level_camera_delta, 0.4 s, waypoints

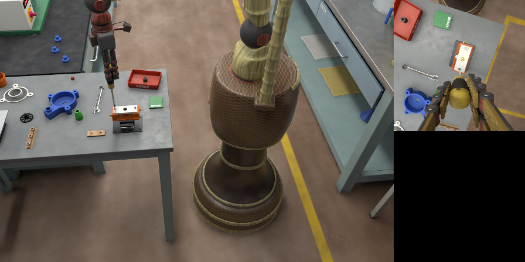R -293 845 1051, -1 100 0, 43 0 -91, 31. Base. Camera 1974, 1 74 67, 100 -2 0

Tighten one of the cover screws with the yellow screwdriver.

R495500503502384501469 B500500500
